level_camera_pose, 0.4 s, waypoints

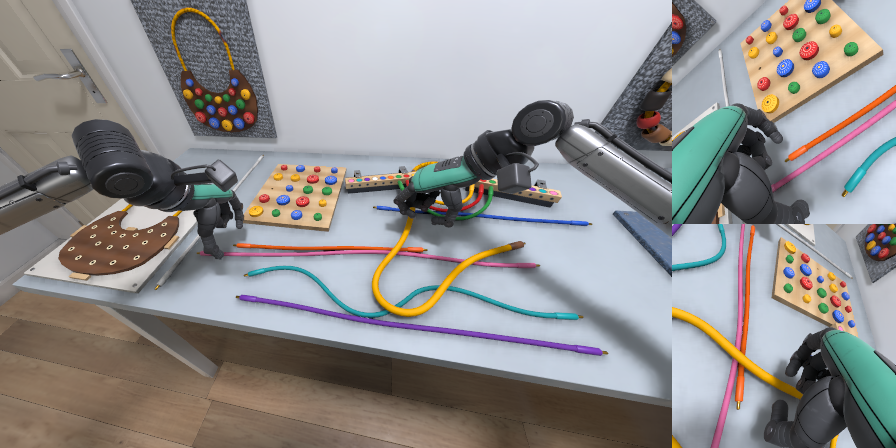R 149 324 336, 0 100 0, -88 0 47, 16, tips 17 25 106, 17 69 108, 6 43 74, -10 40 66, -21 39 59. L -214 319 306, -2 99 -12, -10 -12 -99, 46, tips 14 -5 121, 15 -88 122, 7 -44 74, -10 -40 66, -21 -39 59. Base. Head 10 27. Camera 379, -4 69 72, 100 5 0
R537581334500600500412500547016t500500500i500500500m500500500r500500500l500500500 L446580327498599488490488401046t500500500i500500500m500500500r500500500l500500500 B500500500 E500500

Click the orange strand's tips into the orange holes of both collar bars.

Rl499500499 L439586324498598483490482402045i501501500 B500499500
